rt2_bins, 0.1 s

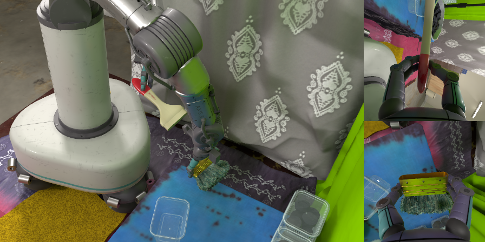R 250 -324 97, 10 22 -97, 86 47 19, 62, tips 0 -37 96, 8 36 97, -8 36 97. L 144 -154 208, -36 -79 -50, -22 -45 86, 7, tips 0 9 95, 8 -10 96, -8 -9 96. Camera 12 -887 780, 23 71 -67, 96 -26 5

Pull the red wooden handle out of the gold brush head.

0 130 125 112 113 135 128 110 128 128 128 128 128 128 128 128 128 128 128 128 128 128 128 255 128 128 128 128 128 128 128 128 128
